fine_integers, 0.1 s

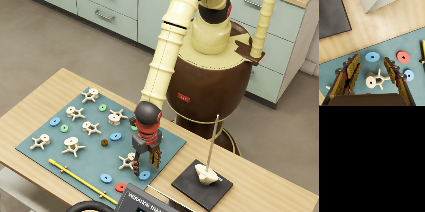R 652 119 70, -1 0 -100, 95 -30 0, 61. Base. Camera 1500 678 1417, -60 -37 -72, -57 82 5
65212,11921,7000,-25321,-18586,94,6135,0,0,0

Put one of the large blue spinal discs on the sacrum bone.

65260,11924,6736,-25288,-18633,106,6136,-5,6,1
